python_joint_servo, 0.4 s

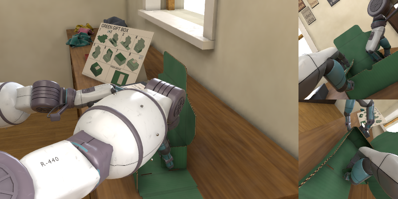R joints 56 40 -54 96 65 -58 -52, 690 -121 30, 28 -11 -96, 9 99 -9, 0, tips 23 46 153, 28 65 155, 7 60 150. L joints 9 15 -27 120 -40 -37 48, 611 61 98, 68 -5 -73, -73 5 -69, 53, tips 21 -20 153, 30 -95 154, 6 -91 154. Torso joints 514. Base. Camera 407 -845 535, 28 88 -38, 95 -30 -1
right.servo_j([0.973, 0.691, -0.937, 1.675, 1.136, -1.010, -0.900])
right.gripper.move(0.000)
right.move_thumb(0.023, 0.046, 0.153)
right.move_index(0.028, 0.065, 0.155)
right.move_middle(0.007, 0.060, 0.150)
left.servo_j([0.157, 0.265, -0.463, 2.101, -0.691, -0.642, 0.836])
left.gripper.move(0.053)
left.move_thumb(0.021, -0.020, 0.153)
left.move_index(0.030, -0.095, 0.154)
left.move_middle(0.006, -0.091, 0.154)
torso.move(0.514)
base.move(0.000, 0.000, 0.000)

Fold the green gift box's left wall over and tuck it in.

right.servo_j([0.973, 0.685, -0.941, 1.663, 1.140, -1.009, -0.909])
right.move_thumb(0.023, 0.075, 0.140)
right.move_index(0.029, 0.048, 0.147)
right.move_middle(0.007, 0.054, 0.147)
left.servo_j([0.172, 0.320, -0.482, 2.085, -0.682, -0.593, 0.882])
left.gripper.move(0.051)
left.move_thumb(0.021, -0.021, 0.153)
left.move_index(0.030, -0.093, 0.154)
